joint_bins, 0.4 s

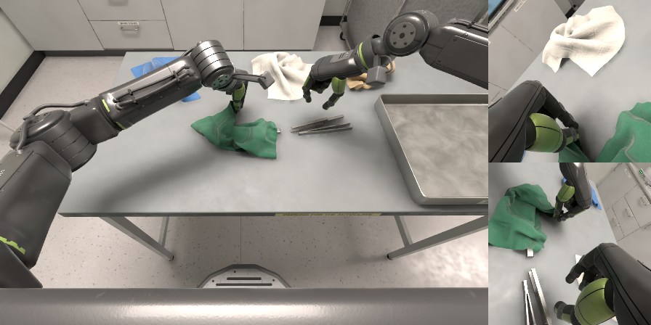R joints 89 52 -94 92 104 -50 -26, 531 -184 907, 1 1 -100, 50 87 1, 17, tips 15 24 124, 15 69 125, 6 44 74, -10 40 66, -22 39 59. L joints 66 20 -70 88 41 -73 47, 570 11 857, 0 0 -100, -95 30 0, 0, tips 13 -41 125, 17 -52 126, 7 -45 63, -10 -43 56, -22 -42 51. Torso joints 373. Base. Head 0 58. Camera 92 -2 1327, 53 0 -85, 0 -100 0

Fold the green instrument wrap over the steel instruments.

128 128 128 128 128 128 128 45 128 128 128 128 128 128 128 128 128 128 128 128 128 128 128 137 148 132 135 162 142 85 0 128 128 128 128 128 128 128 128 128 128 128 128 128 128 128 128 128 128 128 128 128
